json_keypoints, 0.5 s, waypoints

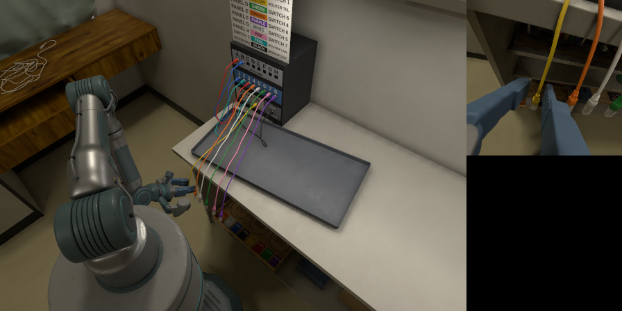R 362 245 653, 78 -9 -62, -13 -99 -2, 27. Base. Camera 61 -424 1681, 40 50 -77, 70 -71 -9
{"arm": {"points": [269.1, 256.4, 728.0, 365.6, 268.3, 653.9, 359.3, 221.9, 653.0]}, "base": [0.0, 0.0, 0.000]}

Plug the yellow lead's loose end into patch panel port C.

{"arm": {"points": [269.9, 261.0, 727.9, 366.3, 273.1, 653.7, 360.1, 226.7, 652.9]}}
